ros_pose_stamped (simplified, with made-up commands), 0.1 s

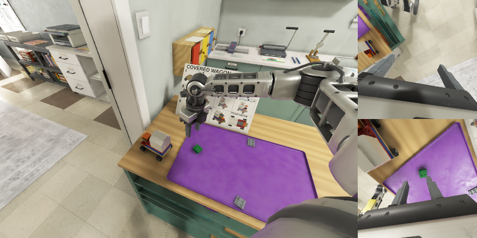R 455 -248 136, 0 1 -100, 32 -95 0, 45. L 359 291 422, 0 0 -100, 0 100 0, 110. Base. Head -24 42. Camera 116 -34 559, 68 -30 -67, -41 -91 0
right_pose: {position: {x: 0.4551, y: -0.2476, z: 0.1358}, orientation: {x: -0.987, y: -0.162, z: -0.002, w: 0.002}}
right_gripper: {position: 0.0446}
left_pose: {position: {x: 0.3590, y: 0.2909, z: 0.4220}, orientation: {x: -0.001, y: 1.000, z: -0.001, w: 0.000}}
left_gripper: {position: 0.1100}
base: {forward: 0.0000, left: 0.0000, turn_left: 0.000}
head: {pan: -0.417, tilt: 0.735}

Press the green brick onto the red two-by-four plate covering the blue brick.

right_pose: {position: {x: 0.4414, y: -0.2710, z: 0.0958}, orientation: {x: -0.989, y: -0.145, z: 0.000, w: -0.001}}
left_pose: {position: {x: 0.3591, y: 0.2909, z: 0.4221}, orientation: {x: -0.001, y: 1.000, z: 0.000, w: 0.000}}
base: {forward: 0.0001, left: 0.0000, turn_left: 0.000}
